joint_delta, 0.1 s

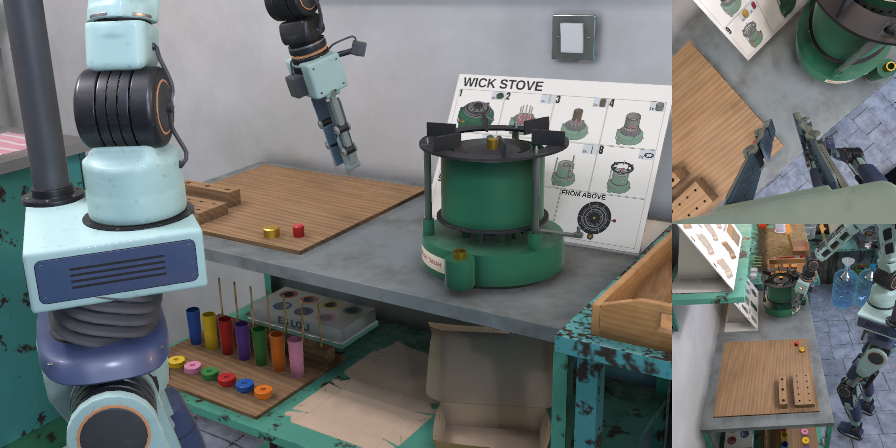R joints -67 15 -32 124 0 28 29, 402 246 1040, 28 4 -96, 15 -99 1, 35. Torso joints 427. Base. Camera -43 -1182 1408, 27 91 -31, 95 -30 -5

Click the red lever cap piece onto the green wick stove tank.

R449543511506501462573500 B500500500
